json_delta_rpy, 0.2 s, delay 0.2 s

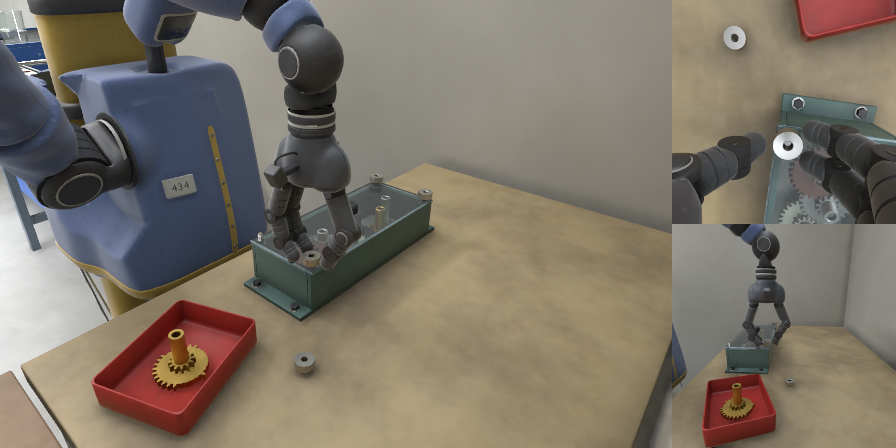R 598 -100 927, 0 -1 -100, -100 -8 0, 30, tips 0 -27 177, 15 26 178, -15 25 178. Base. Camera 1000 -501 1283, -58 65 -48, 74 67 0

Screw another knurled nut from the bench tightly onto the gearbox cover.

{"arm": {"position": {"x": -0.6, "y": 0.2, "z": 0.1}, "rotation": {"roll": -0.1, "pitch": 0.6, "yaw": 20.7}}}
